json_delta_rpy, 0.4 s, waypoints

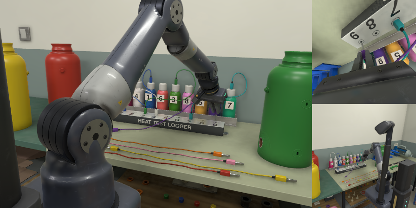R 719 -219 101, 56 -18 -81, 32 95 1, 12. Base. Camera -308 -289 375, 92 31 -25, 32 -95 2

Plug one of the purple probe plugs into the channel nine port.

{"arm": {"position": {"x": -1.1, "y": -1.5, "z": -7.4}, "rotation": {"roll": -0.5, "pitch": 0.0, "yaw": 0.0}, "grip": 0.00}}
